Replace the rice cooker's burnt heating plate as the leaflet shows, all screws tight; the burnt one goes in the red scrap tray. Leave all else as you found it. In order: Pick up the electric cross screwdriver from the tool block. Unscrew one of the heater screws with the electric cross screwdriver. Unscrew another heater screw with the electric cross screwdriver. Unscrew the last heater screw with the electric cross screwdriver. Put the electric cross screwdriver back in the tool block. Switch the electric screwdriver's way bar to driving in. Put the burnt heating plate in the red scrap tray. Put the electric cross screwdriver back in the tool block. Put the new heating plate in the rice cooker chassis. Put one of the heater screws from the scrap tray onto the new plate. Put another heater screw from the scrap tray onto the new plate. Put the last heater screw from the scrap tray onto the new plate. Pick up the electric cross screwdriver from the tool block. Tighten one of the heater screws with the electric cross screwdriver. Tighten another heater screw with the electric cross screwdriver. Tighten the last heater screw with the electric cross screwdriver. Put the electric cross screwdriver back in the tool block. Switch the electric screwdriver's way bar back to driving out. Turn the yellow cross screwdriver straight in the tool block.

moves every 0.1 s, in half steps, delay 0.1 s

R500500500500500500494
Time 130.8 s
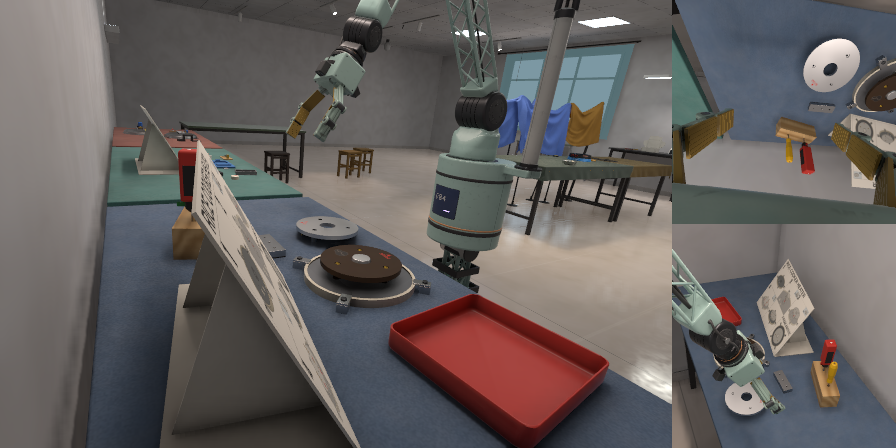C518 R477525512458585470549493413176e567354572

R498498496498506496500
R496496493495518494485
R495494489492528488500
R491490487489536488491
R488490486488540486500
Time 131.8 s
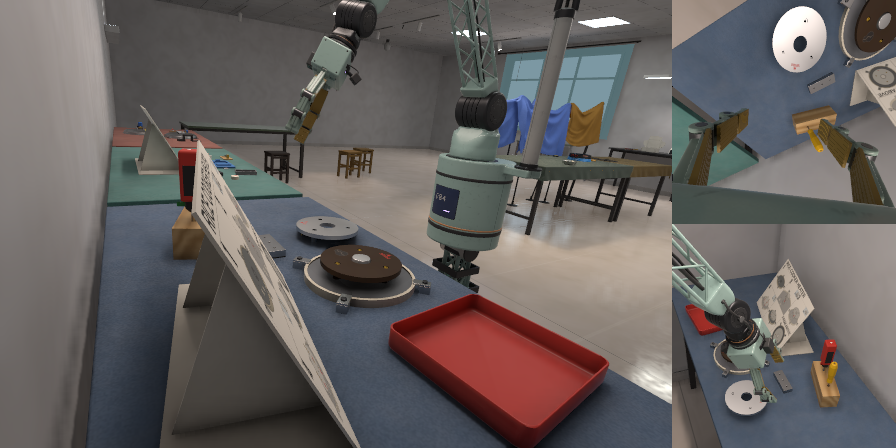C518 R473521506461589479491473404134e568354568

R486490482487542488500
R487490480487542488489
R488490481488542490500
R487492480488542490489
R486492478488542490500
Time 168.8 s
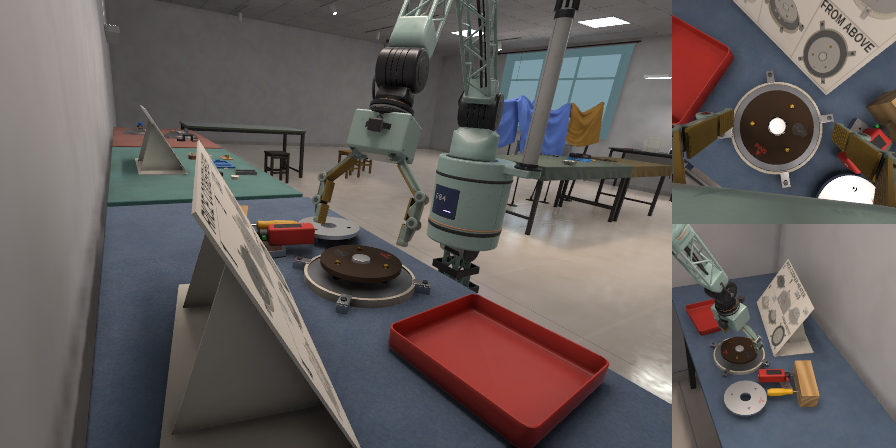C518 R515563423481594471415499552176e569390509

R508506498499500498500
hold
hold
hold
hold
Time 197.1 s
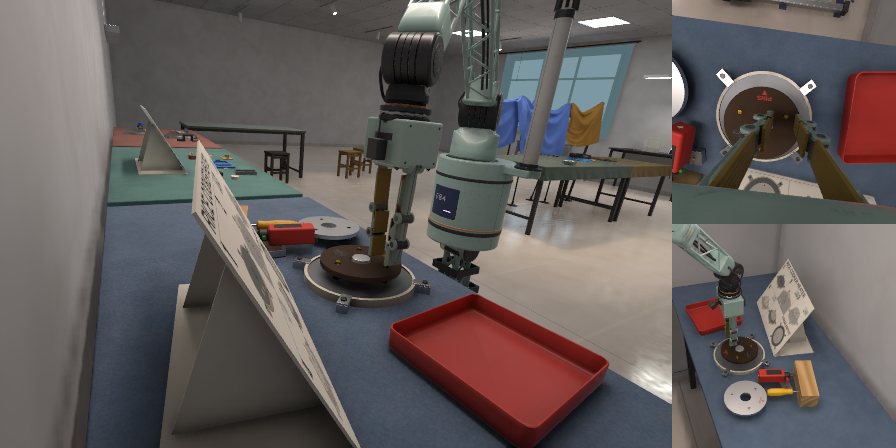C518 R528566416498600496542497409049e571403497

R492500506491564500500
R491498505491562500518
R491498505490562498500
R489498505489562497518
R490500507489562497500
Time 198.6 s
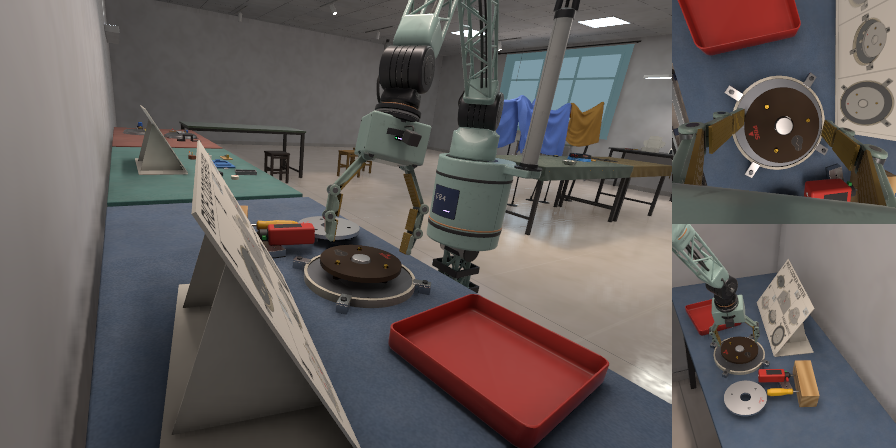C518 R520565421487596477402484489149e570393505

R491498505486560489516
R491498505485558488500
R491498505486554489508
R493500504489540492500
R497500504492526493500
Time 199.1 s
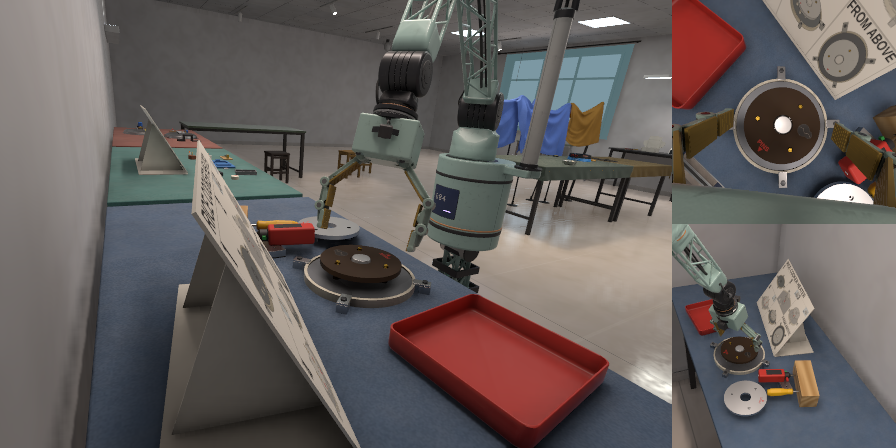C518 R518565422483594472410497544176e569391507

R496500502496514497500
hold
hold
hold
hold
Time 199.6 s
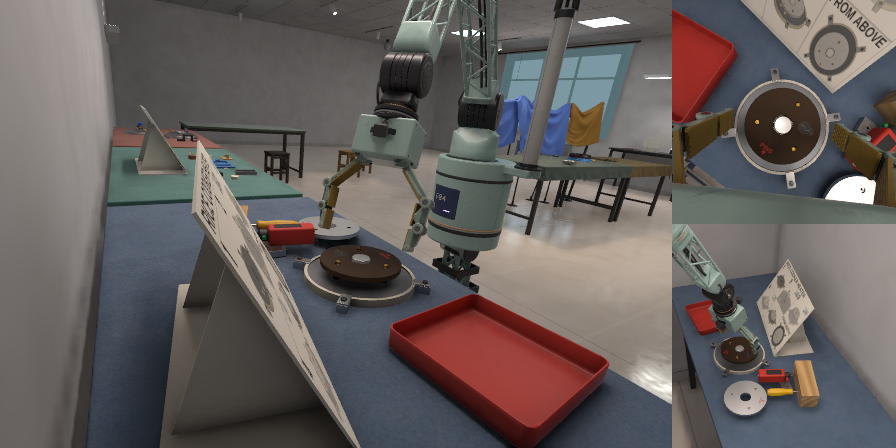C518 R517565422482594471415500552176e570391508

hold
hold
R500518500
R500536500
R500548500
R501544502
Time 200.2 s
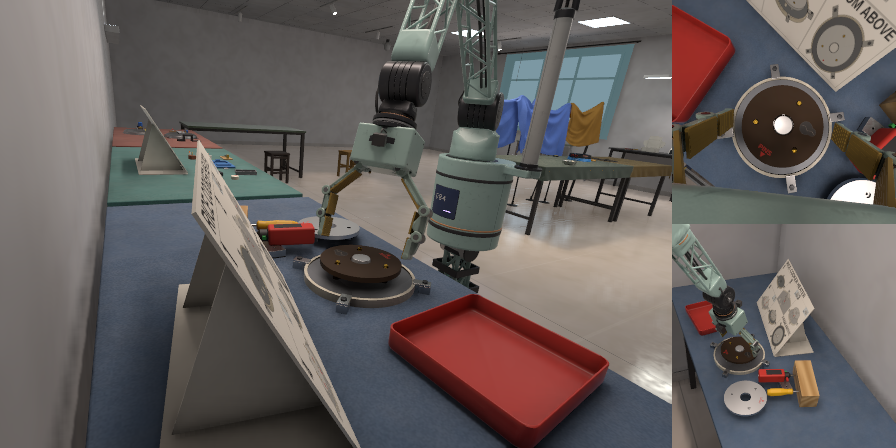C518 R517570422482594471415500552176e568394506

R500538500
R500530500
R501516502
hold
hold
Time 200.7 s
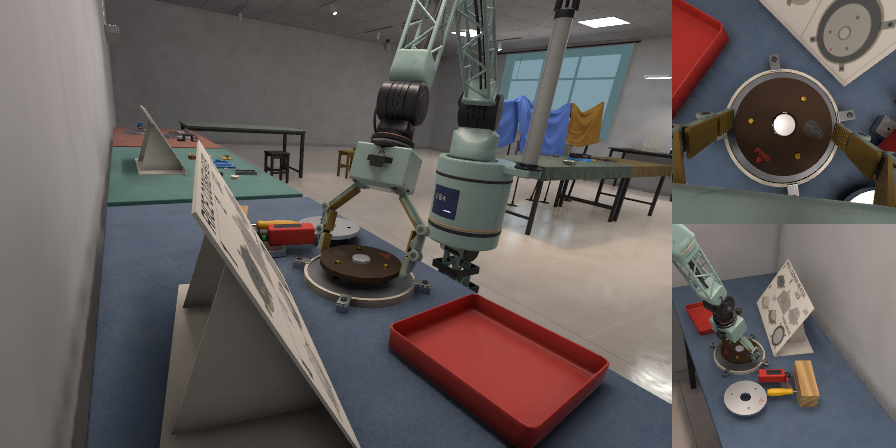C518 R517578422482594471415500552176e566400502

R500498500500500500472
hold
hold
hold
hold
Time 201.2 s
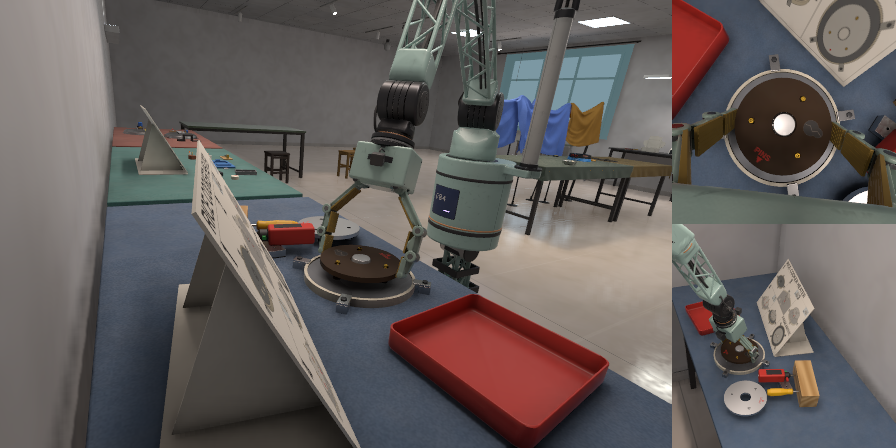C518 R517578422482594471414500552165e566399502

hold
R500494500
R500488500
R500484500
R500484500
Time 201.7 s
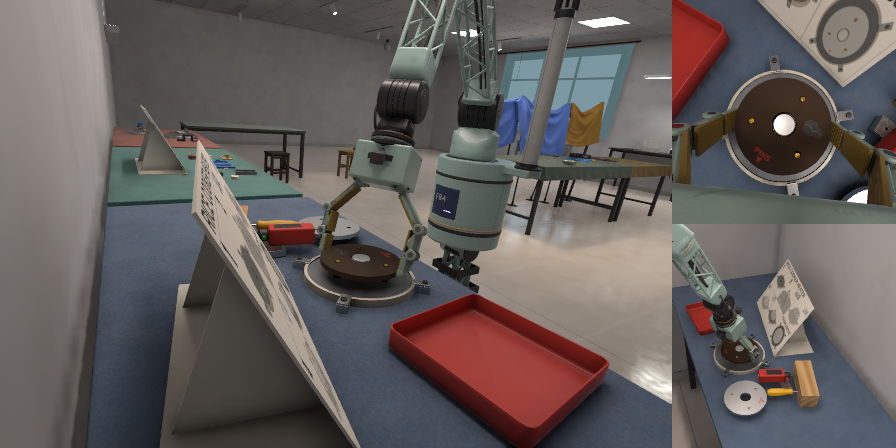C518 R517576422482594471415500552165e566399503

hold
R500486500
hold
hold
R500498500
R499512498498498501511
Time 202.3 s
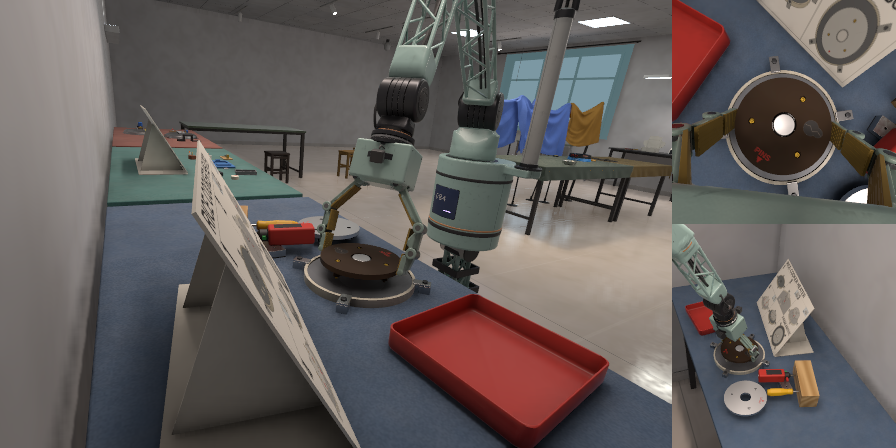C518 R517576422483594471415500552165e566398503

R500514500
hold
R501500502
hold
hold
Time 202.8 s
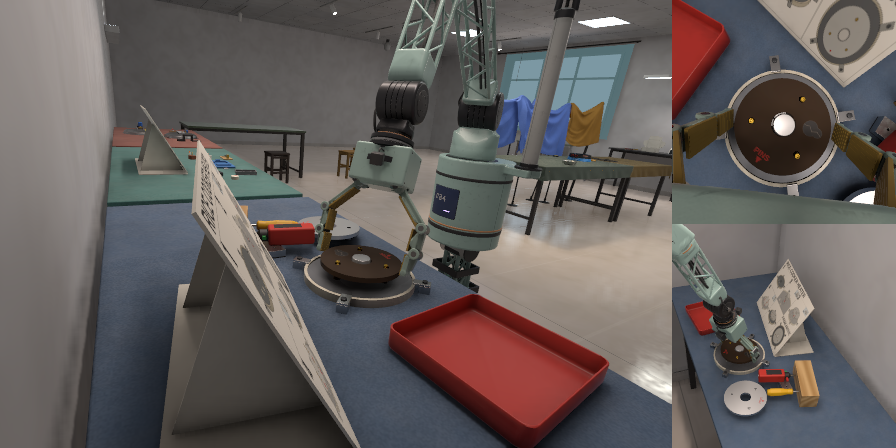C518 R517578422482594470414500551176e566399502

hold
hold
R500472500
R500446500500504500492
R497438499501520493500
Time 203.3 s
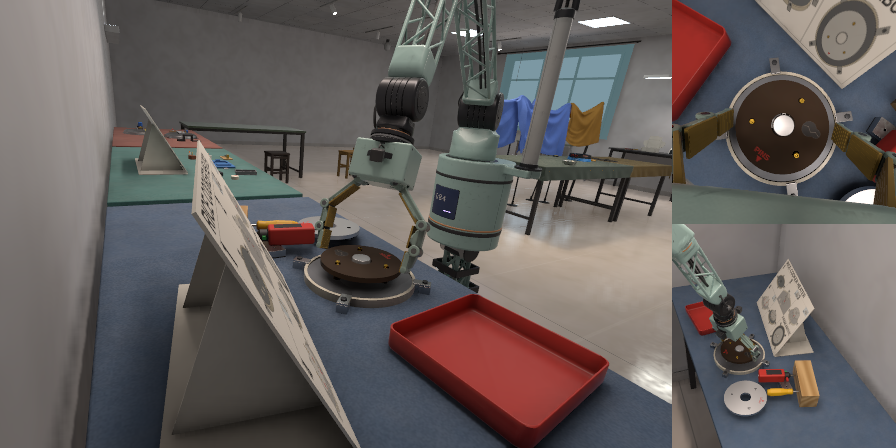C518 R517574422482594470414500552176e566398503

R491452496502534486467
R488470495502544481500
R490480494502550481461
R487490491503554480500
R487494491503558480468
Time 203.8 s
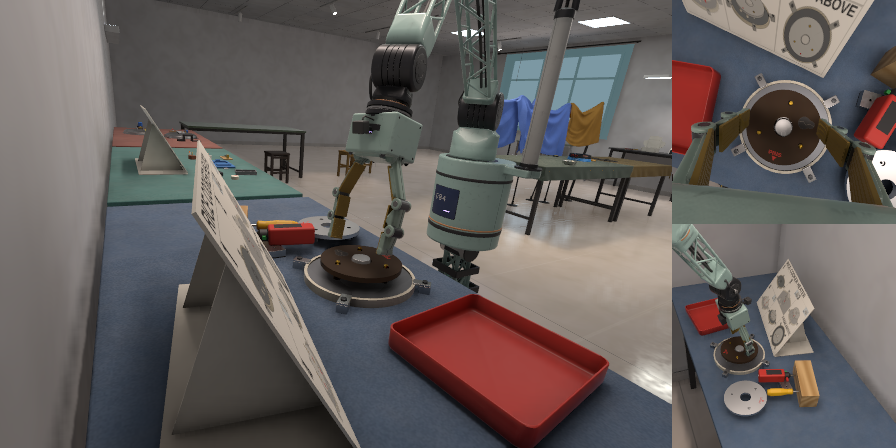C518 R515564421486596477441510580123e568393507

R487496493503562480500
R487498493504562482468
R485498492503562485500
R487498491504562487474
R487500491505562488500
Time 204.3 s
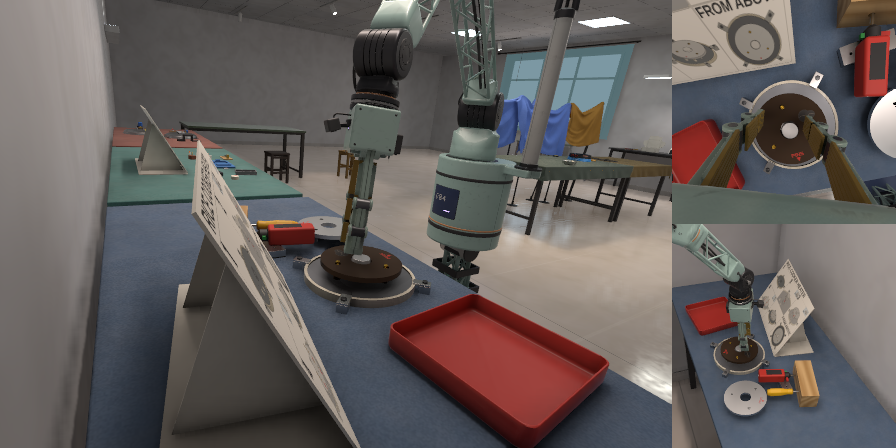C518 R511562419492599487494513599079e564399504

R485500492506562490475
R485500492504562491500
R487502491504564491471
R487506491505562493500
R487508493506556495485
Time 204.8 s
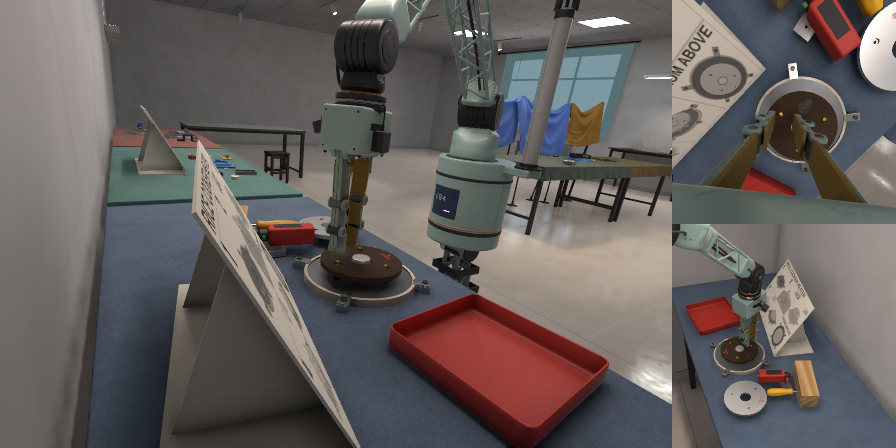C518 R508562417498600496553505585036e561406500

R491514496505540497500
R494518496502524499500
R497514499500512500500
hold
R500498500
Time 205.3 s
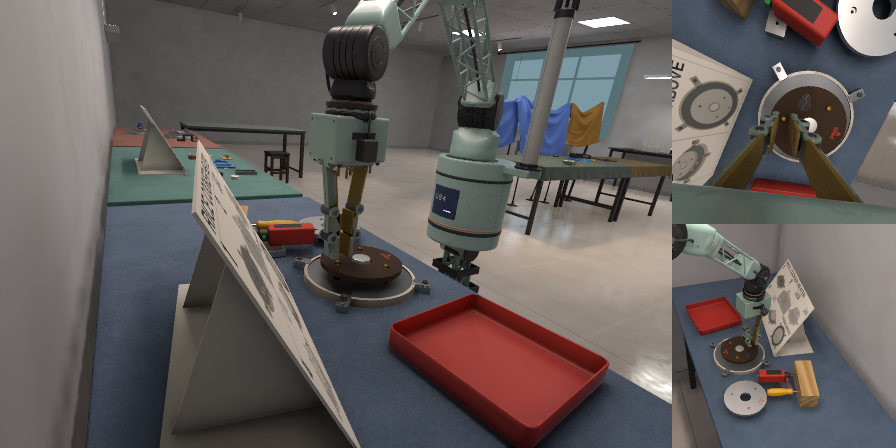C518 R505566416500600500579500562021e558413497

hold
hold
hold
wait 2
R502512499
R501522497
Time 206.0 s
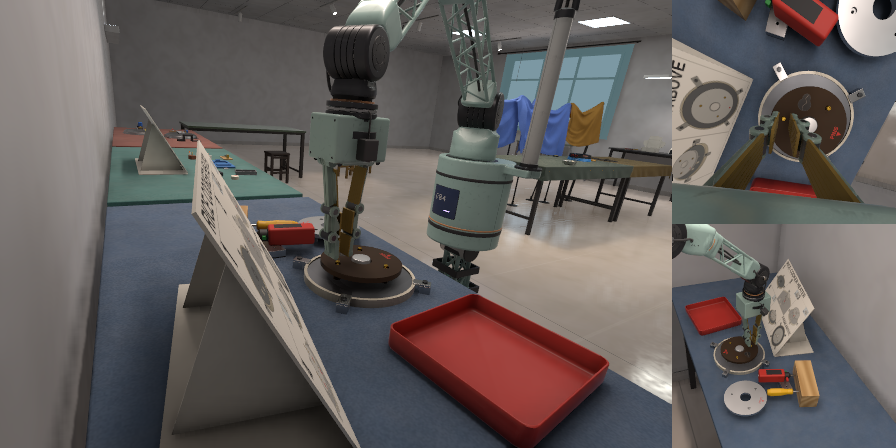C518 R505566416500600500579500562021e558413497

R501522497
R500512500
hold
hold
hold
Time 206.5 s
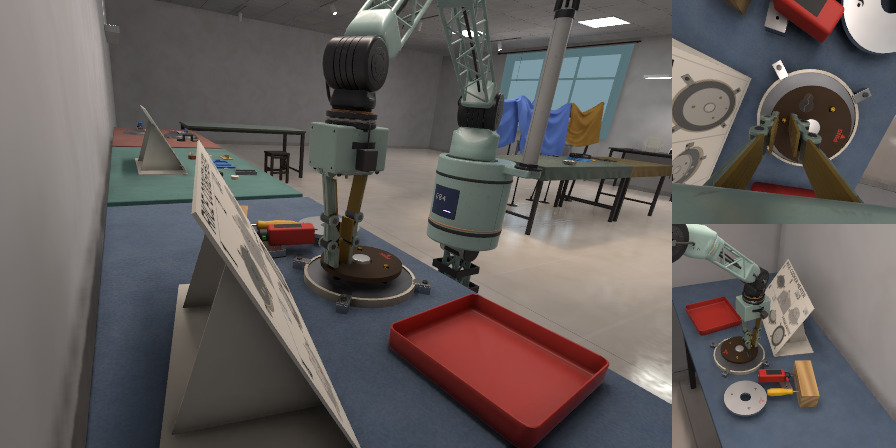C518 R506570416500600500579500562021e557415496

R500500500500500500479
hold
hold
hold
hold
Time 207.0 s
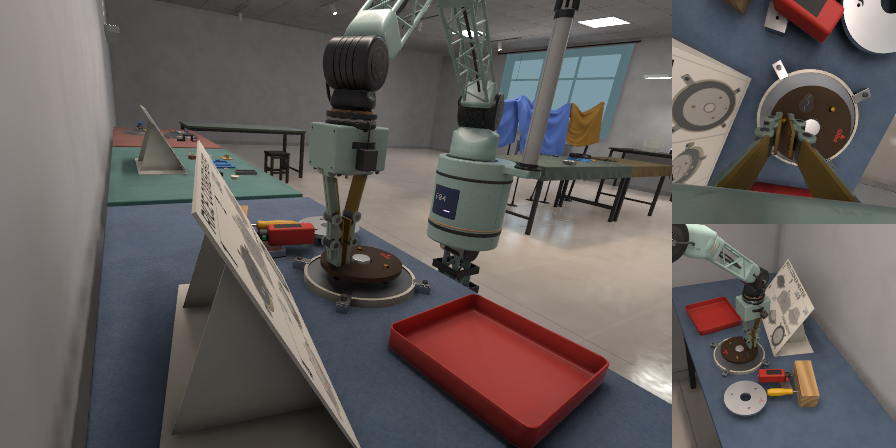C518 R506570416500600500579500562008e557415496

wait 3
R500498500
R500494500500494500500
R500494500500466500500
R500498500500436500500
R500500500500424500500
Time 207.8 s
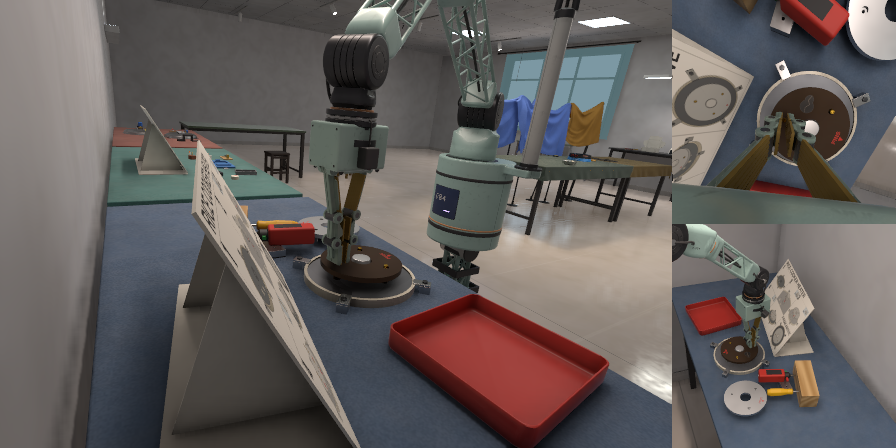C518 R506569416500600500571500571007e558415496

R500500500500420500500
R500500500500420500500
R500500500500422500500
R502500499500422500500
R502500499500422500500
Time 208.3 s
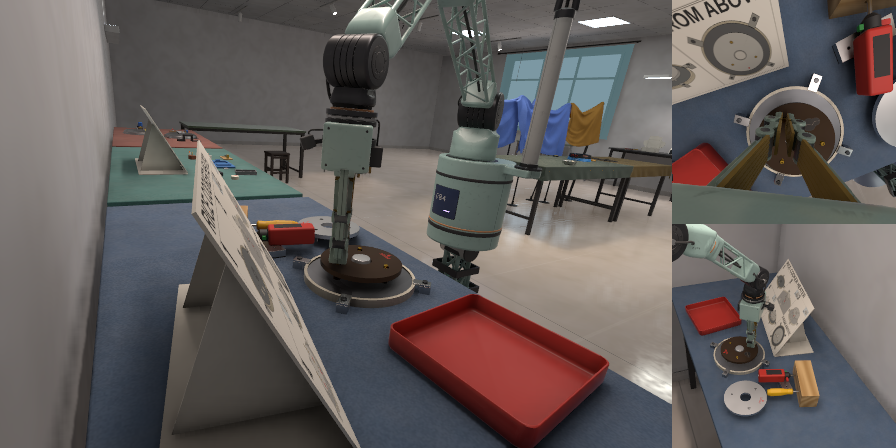C518 R505569416500600500502500600007e558415496

R500500500500422500500
R500500500500422500500
R500500500500422500500
R500500500500420500500
R500500500500422500500
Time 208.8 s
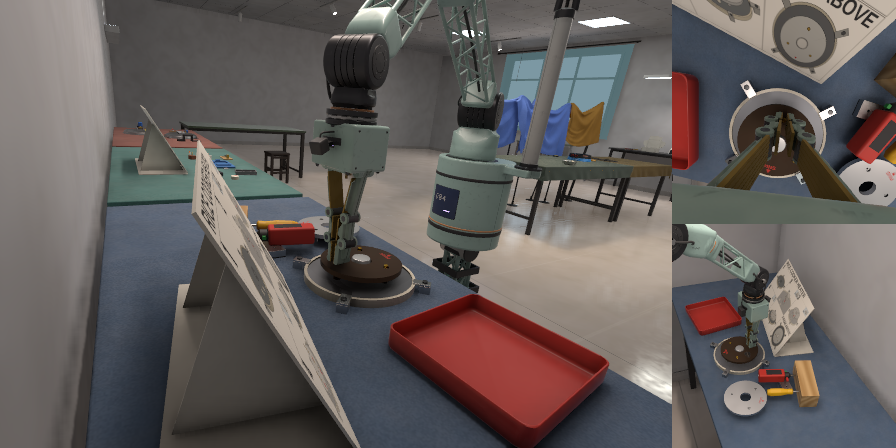C518 R506569416500600500432500573007e558415496

R500500500500422500500
R500500500500422500500
R502500499500422500500
R502500499500422500500
R500500500500422500500
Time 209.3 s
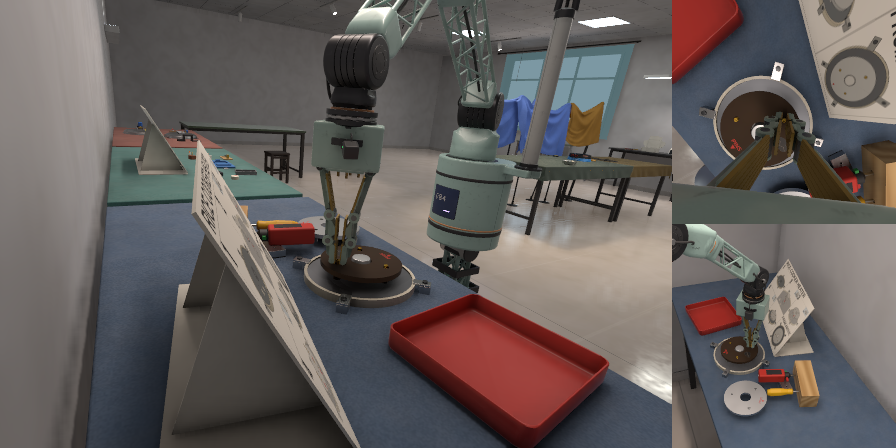C518 R506569416500600500401500513007e558415496

R500500500500422500500
R500500500500422500500
R500500500500422500500
R500500500500422500500
R500500500500422500500
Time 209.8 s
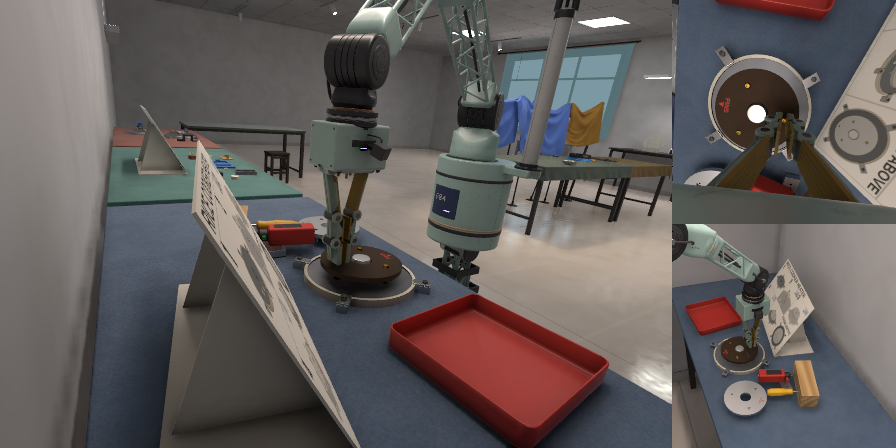C518 R506569416500600500424500435007e558415496

R500500500500422500500
R500500500499422498500
R500500500499426498500
R500500500500456500500
R500500500500486500500
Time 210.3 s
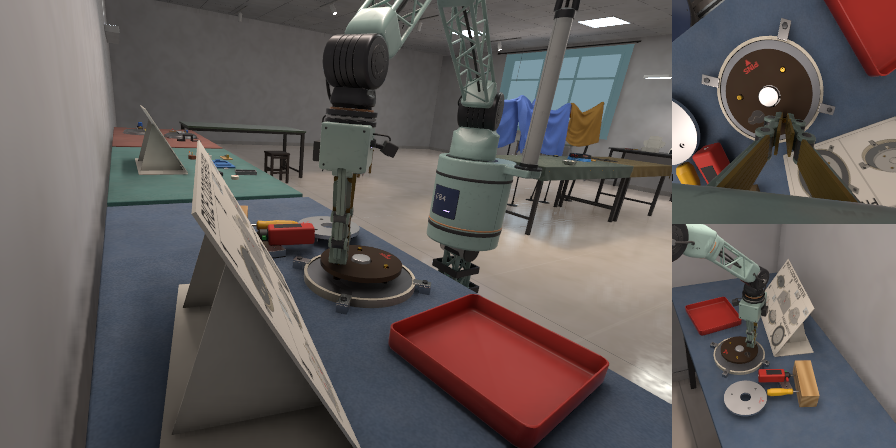C518 R506569416500600500490500401007e557415496

hold
hold
R500504500
R500508500
hold
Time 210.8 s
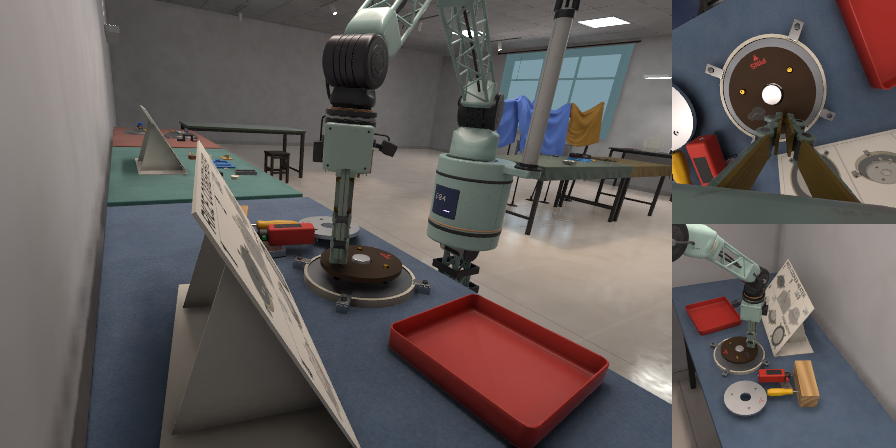C518 R506569416500600500496500400007e557415496

hold
hold
hold
R502498499
R502496499
hold
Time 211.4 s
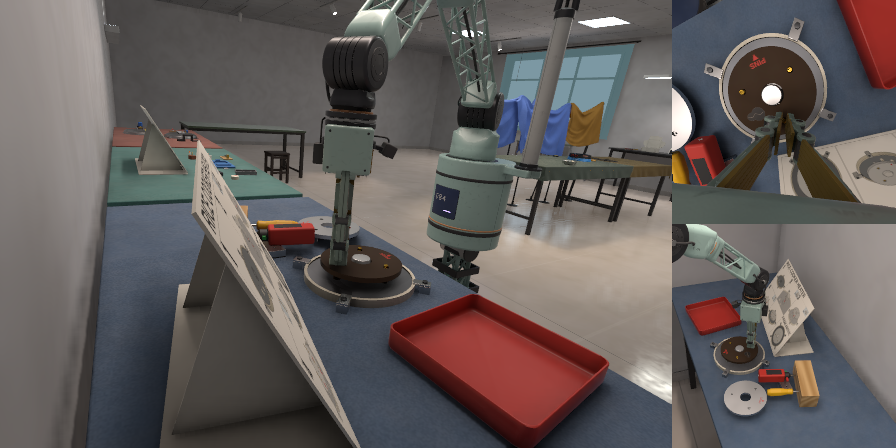C518 R506570416500600500496500400007e557415496

R499498498
hold
hold
hold
R500502500500500500513
hold
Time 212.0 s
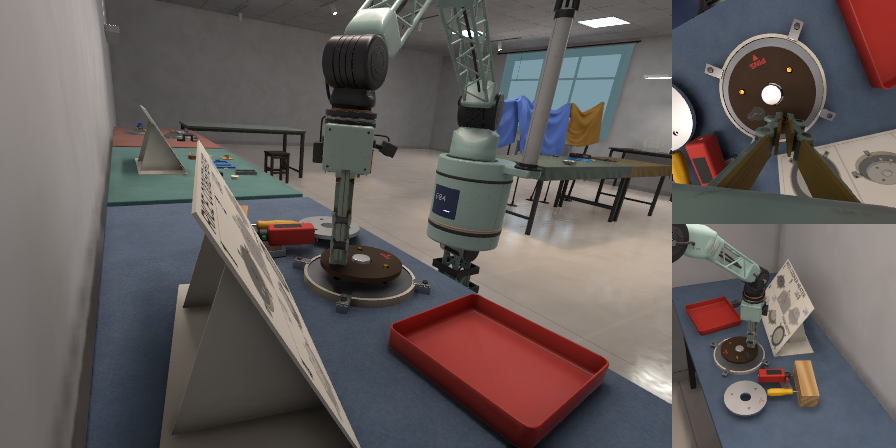C518 R506569415500600500496500400007e557415496

hold
hold
hold
hold
R503486501498510501503
R505474502496522502523
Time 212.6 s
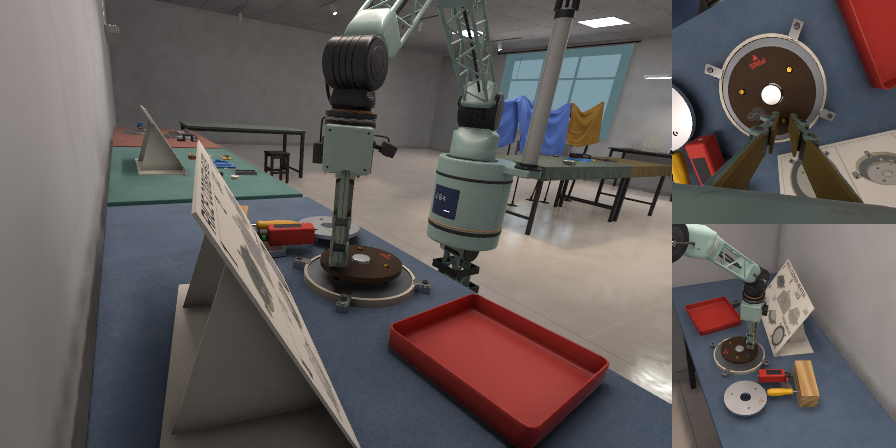C518 R506570415500600500496500400021e557415496

R510476506495536503500
R511492508491550505537
R513500509490558503500
R515496508489562501527
R513498507488562499500
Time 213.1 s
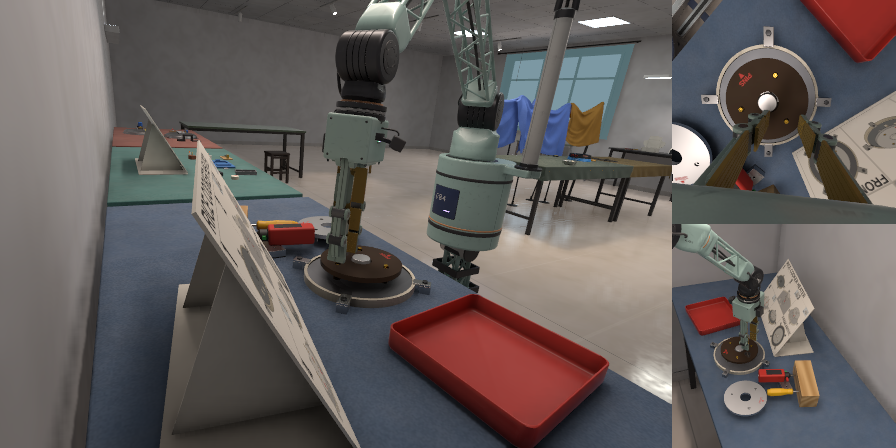C518 R508566417496600494458493410061e561407499

R513498507487560500524
R513498507487560497500
R515498508487560497525
R513498507487560496500
R513496507484560495529
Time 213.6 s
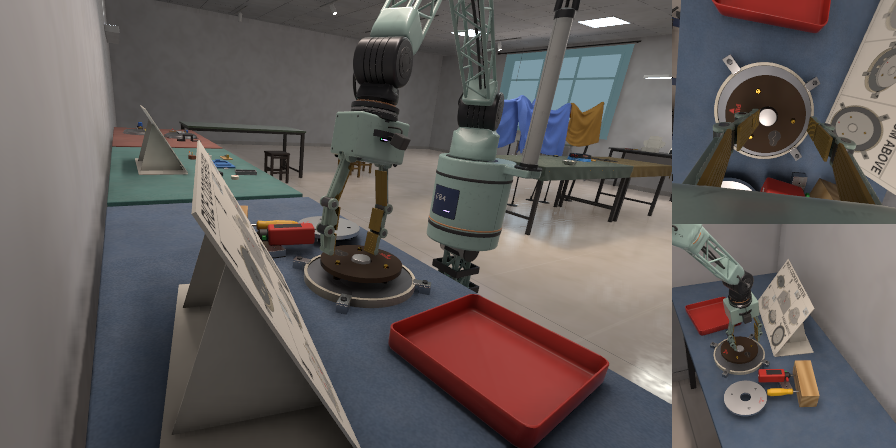C518 R512566419491598485414485451102e564400503

R511500508486560494500
R512500505485558492531
R512498505484558490500
R511498508484558490528
R510500506484556490500
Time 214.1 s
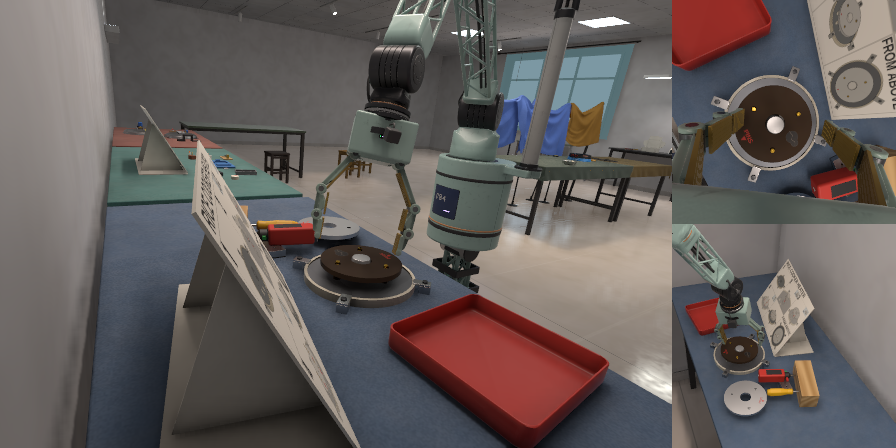C518 R515565421486596477401488509152e567394506

R509498504484552490516
R507498505487538491500
R506498504492526493500
R501500502496512497500
hold
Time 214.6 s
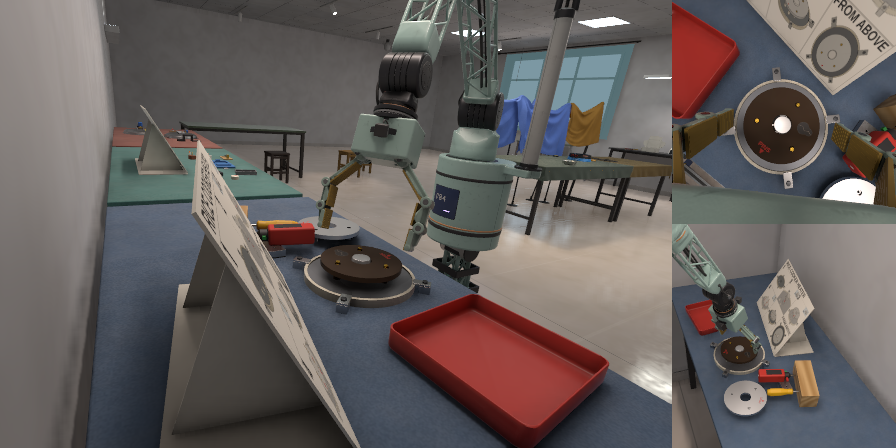C518 R517564422482594471414500551176e569391508

hold
hold
hold
hold
R500518500
R500536500
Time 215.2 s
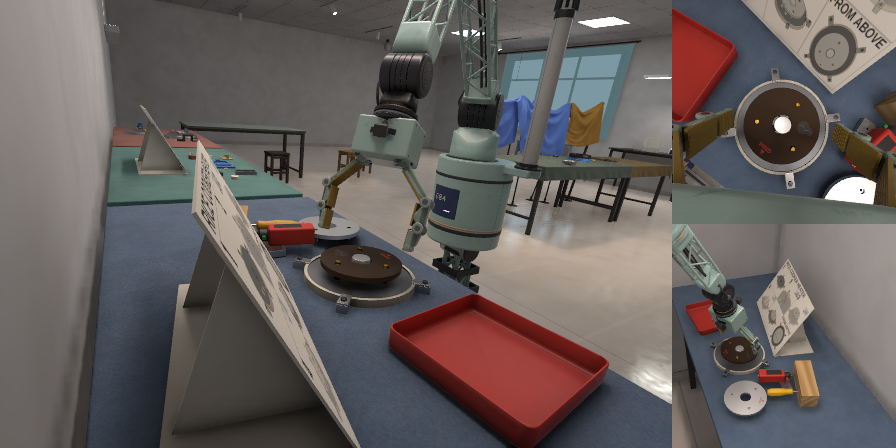C518 R517565422482594470414500551176e569391508

R500548500
R502544499
R502538499
R500530500
R501514502
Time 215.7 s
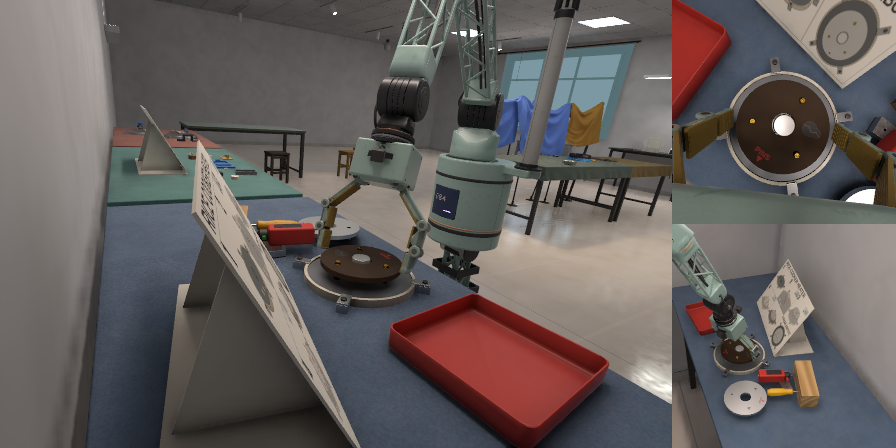C518 R517577422482594471414500551176e567398503

hold
hold
R500500500500500500472
hold
hold
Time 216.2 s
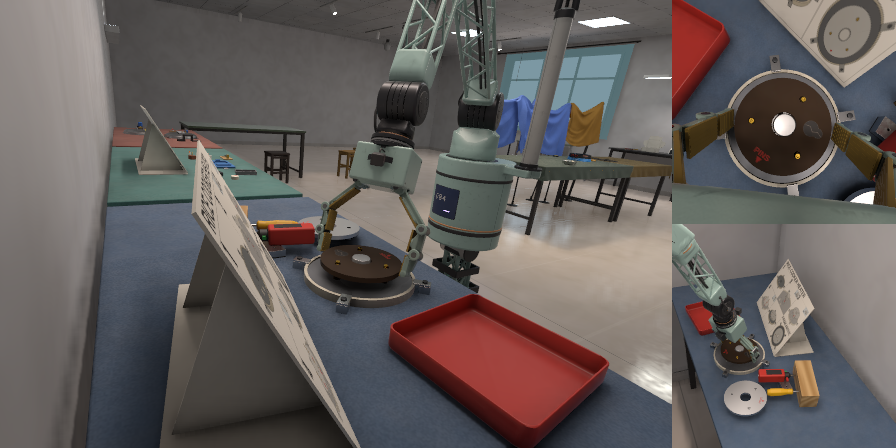C518 R517578422482594470414500551171e566399502

hold
hold
hold
R498494501
R498488501
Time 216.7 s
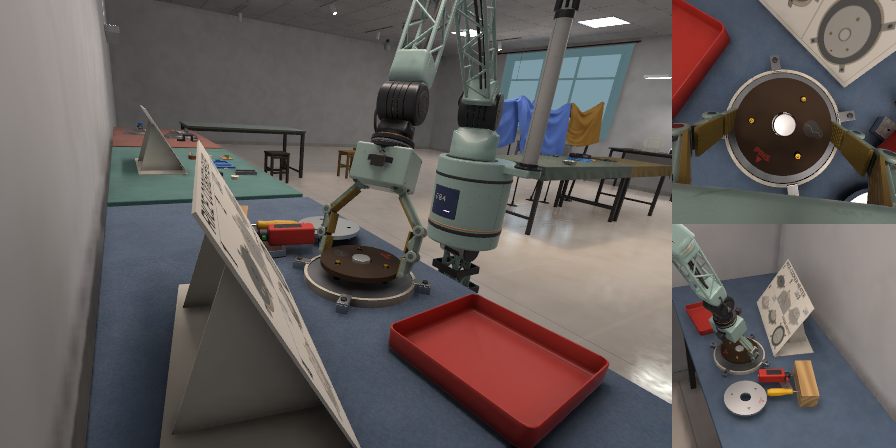C518 R517578422482594471414500551165e566399502

R500482500
R502482499
hold
R499492498500500500500
hold
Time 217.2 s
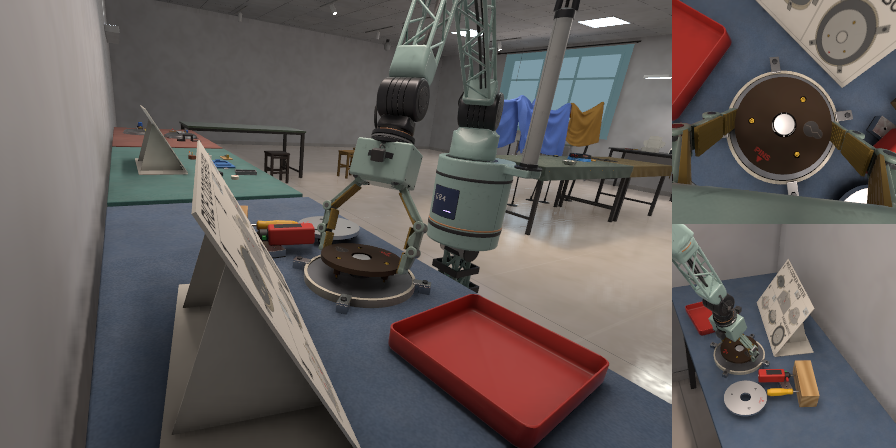C518 R517576423482594470414500552165e566398503

hold
R498494501500500500500
R496496502500500500500
R499496503502500499500
R503498501504500498500
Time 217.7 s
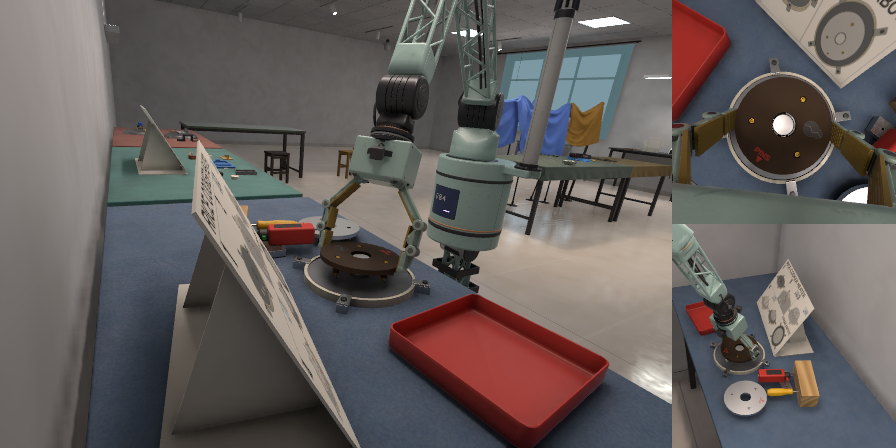C518 R517575423483594471414500552165e566398504

R504496500
R504496498502500499500
hold
R501498497502500499500
R498496496502500499500
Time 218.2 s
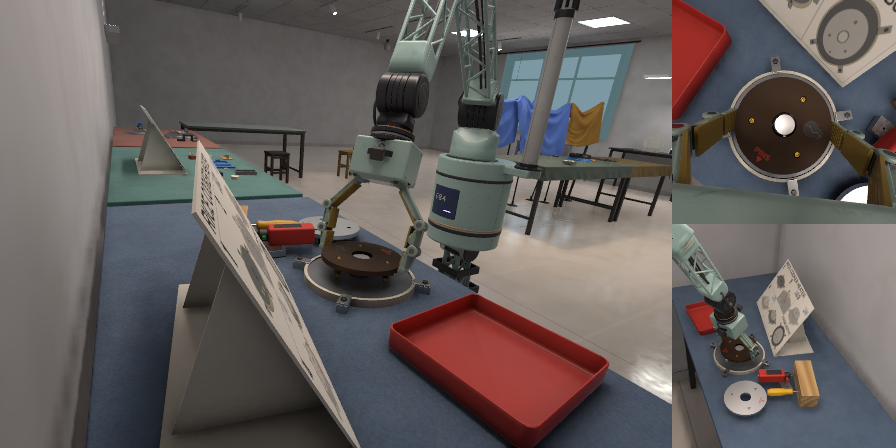C518 R518575422484595473414500552165e567398503

R496496497504500498500
R496496502
R496496502
R500496504502500499500
R500496504
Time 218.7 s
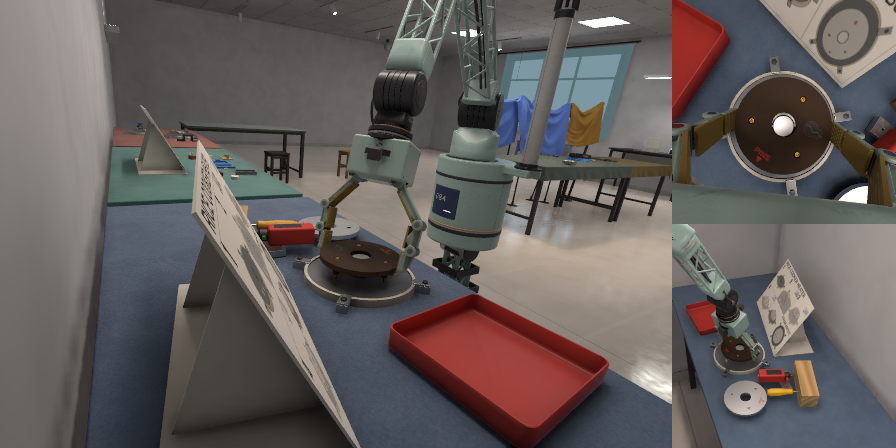C518 R517575422485596475414500551165e566399503

R502496504
R504496503501500497500
R505498502
R504498498
R503496496
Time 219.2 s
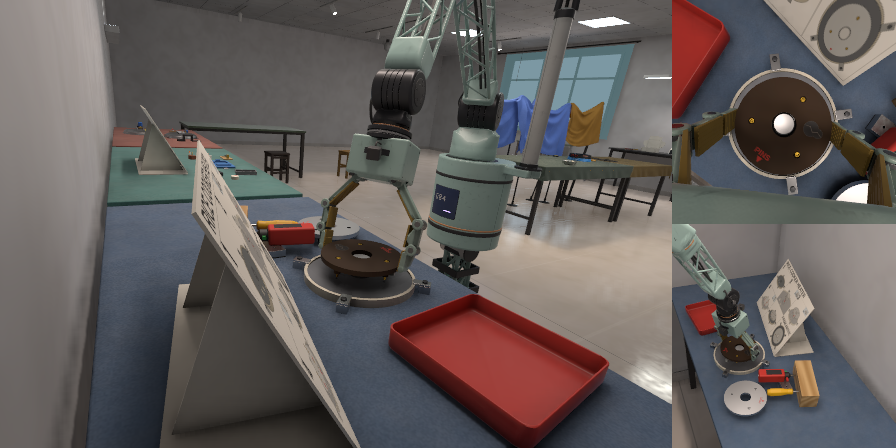C518 R518575423487596477414501551165e566399503

hold
R499496498
R496496497
R496496500
R496496502
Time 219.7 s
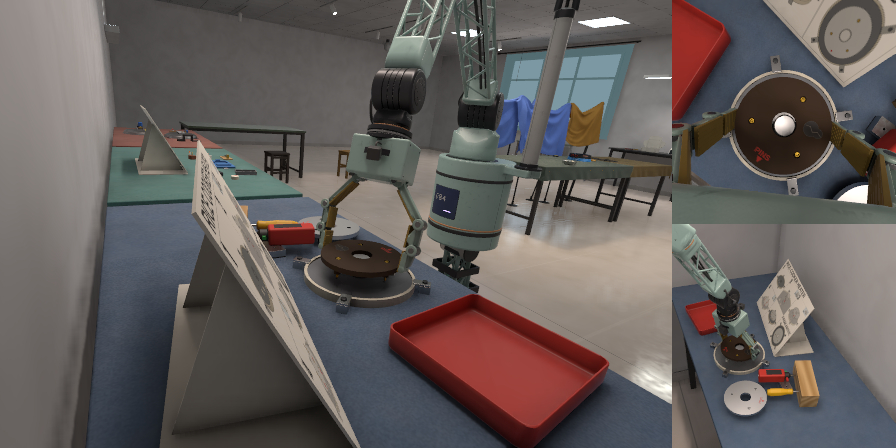C518 R517574422487596477414500551165e566399503

R499496503
R504496503
hold
hold
hold
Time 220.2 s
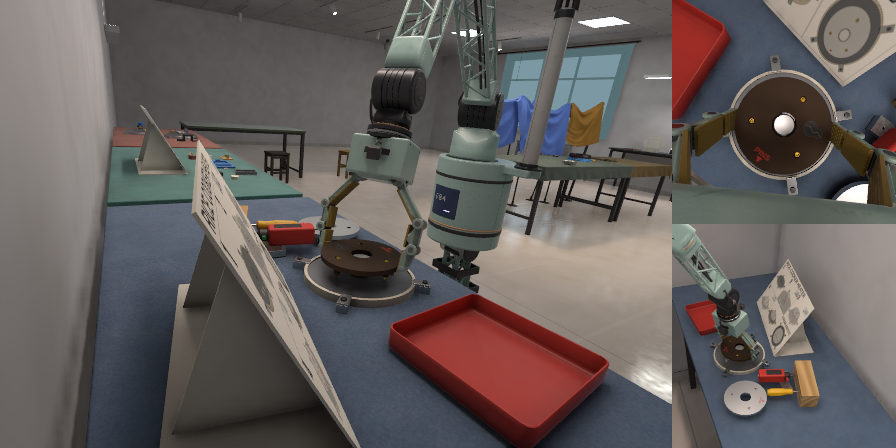C518 R517574422486596476414500551165e566399503

R500472500
R502446499
R513432486500498500500
R527444464500496500500
R543468440503492501500
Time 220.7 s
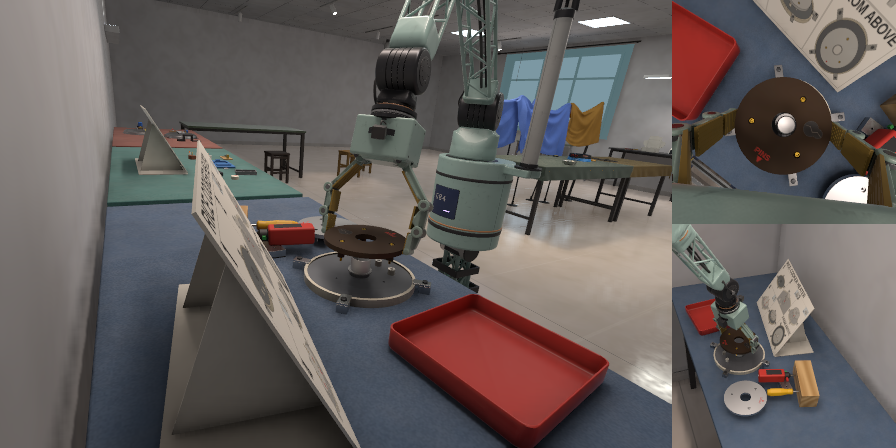C518 R519564420487596476414501550165e569393506

R557486422501488502500
R562498415498488501500
R565498415496490500500
R563496416494488501500
R563496416496488500500
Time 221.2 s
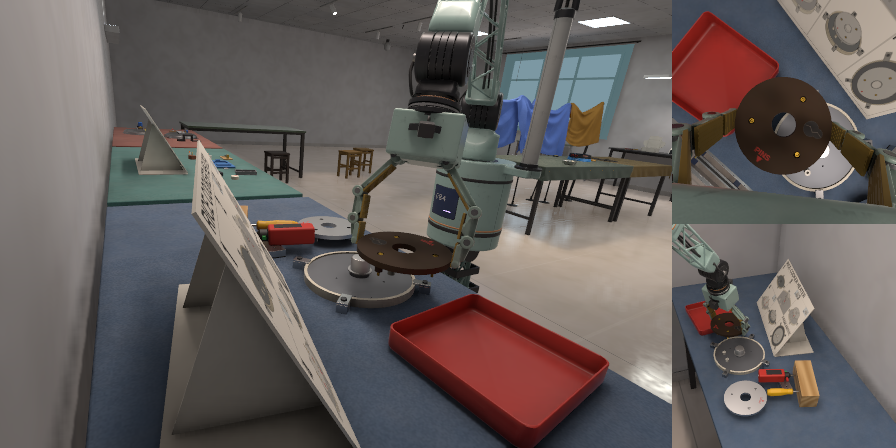C518 R535561398488597476409499542165e579397497

R563496416496488500500
R565498415496488500500
R563496416496490500500
R561498417496490500500
R560502420496490500500
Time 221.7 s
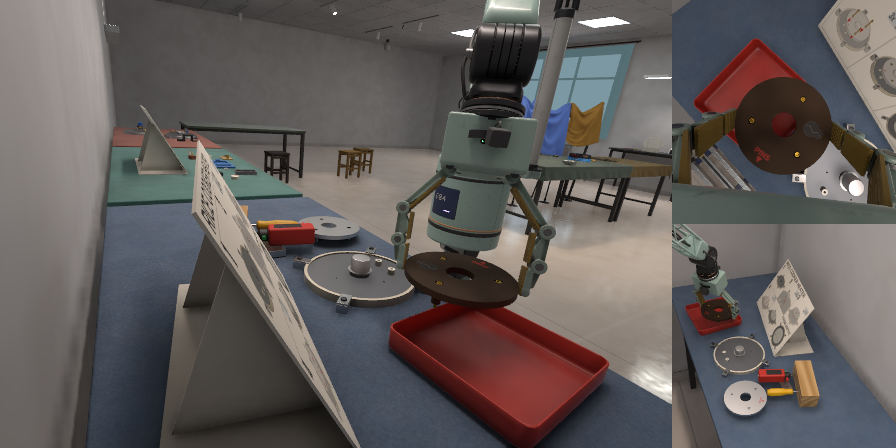C518 R553561375491596475405499532165e589406486

R553508428496492500500
R534520453495494498500
R516528478
R504518495
hold
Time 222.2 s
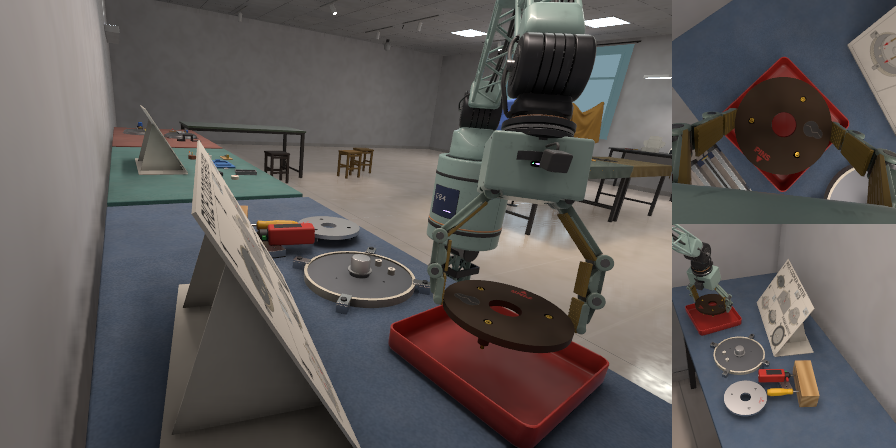C518 R563567362492596473404500527165e596417477

R499494503
hold
hold
hold
hold
hold
